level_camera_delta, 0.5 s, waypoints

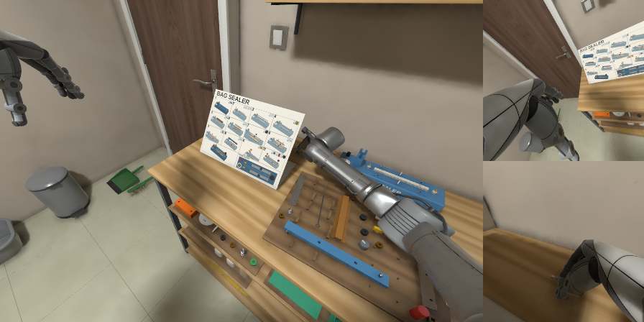R 271 542 728, -44 84 30, 51 -3 86, 0, tips 18 41 122, 19 57 124, 7 47 74, -11 44 66. L -373 156 356, 0 100 0, -6 0 -100, 104, tips 9 10 133, 25 -112 135, 6 -113 135, -11 -113 131. Base. Camera 569, 0 65 76, 100 0 0

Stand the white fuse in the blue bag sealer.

R558460471507469444501t500504499i500497499m500500500r500500500 L500500500 B500500500
